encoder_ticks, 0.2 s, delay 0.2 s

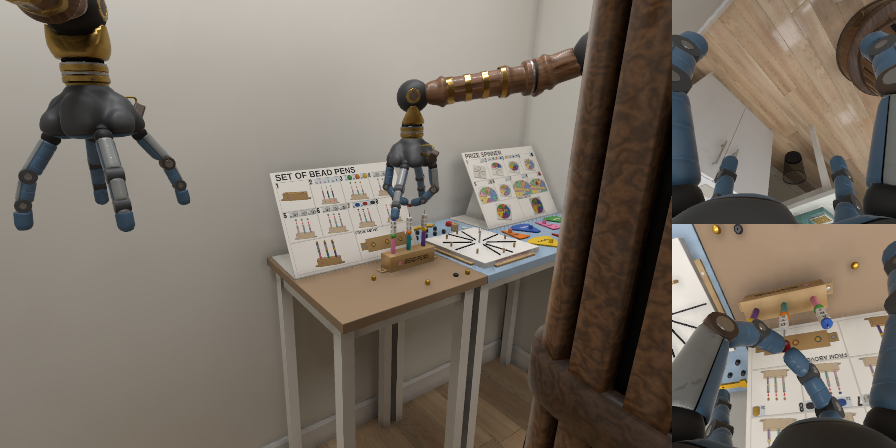R joints 42 49 -102 93 48 -83 18, 599 -106 975, 0 0 -100, 77 64 0, 6, tips 0 -12 163, 126 0 172, 0 14 164, -127 0 172. L joints 107 61 -106 114 57 -88 117, 420 572 1090, 0 0 -100, 26 -97 0, 195, tips 0 110 179, 110 0 179, 0 -110 179, -110 0 179. Torso joints 658. Base. Camera -261 470 1225, 89 -37 -28, -39 -92 -2
2530,2606,889,3106,2595,1103,2250,6,0,-12,163,126,0,172,0,14,164,-127,0,172,3265,2741,837,3346,2695,1041,3380,195,0,110,179,110,0,179,0,-110,179,-110,0,179,658,0,0,2048

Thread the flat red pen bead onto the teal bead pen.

2527,2593,883,3081,2584,1123,2241,0,0,-9,161,127,0,171,0,8,160,-127,0,172,3265,2741,837,3347,2695,1041,3380,195,0,110,179,110,0,179,0,-110,179,-110,0,179,658,0,0,2048
